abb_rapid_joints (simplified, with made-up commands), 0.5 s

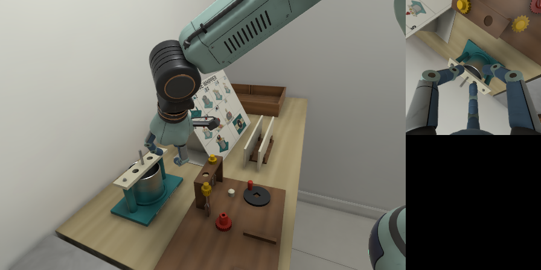R joints -33 25 92 -39 50 -48, 537 226 199, 41 -23 -88, -18 93 -32, 40, tips 0 -28 146, 24 14 146, -24 14 146. Torso joints 287. Base. Camera 170 538 498, 56 -68 -48, -79 -61 -6
MoveAbsJ [-33.2,24.9,91.9,-38.6,49.5,-48.1], v10, fine, tool0;
g_MoveTo 39.8;
Set_thumb [0.0,-28.0,146.4];
Set_index [24.1,13.8,146.2];
Set_middle [-24.3,13.8,146.3];
Set_torso [287.4];
Set_base [0.0,0.0,0.0];

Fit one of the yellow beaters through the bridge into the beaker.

MoveAbsJ [-38.4,15.8,111.4,-50.5,44.1,-76.1], v200, fine, tool0;
Set_thumb [0.0,-28.1,146.4];
Set_index [24.3,13.8,146.1];
Set_middle [-24.7,13.9,146.4];
